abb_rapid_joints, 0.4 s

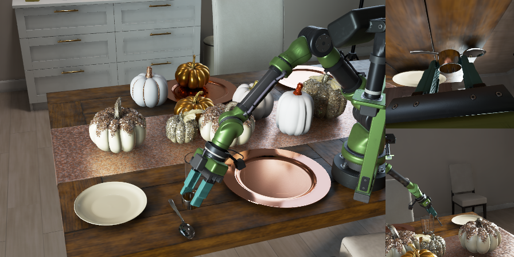R joints -37 38 13 97 -9 17 -13, 375 424 826, 28 44 -85, -84 54 0, 44. Camera -71 1332 1552, 39 -80 -46, -89 -45 2
MoveAbsJ [-36.5,38.0,13.0,96.6,-9.2,17.3,-12.7], vmax, fine, tool0;
g_MoveTo 43.8;

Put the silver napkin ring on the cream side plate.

MoveAbsJ [-36.5,44.4,10.3,78.0,-11.2,27.6,-13.3], vmax, fine, tool0;
g_MoveTo 33.9;
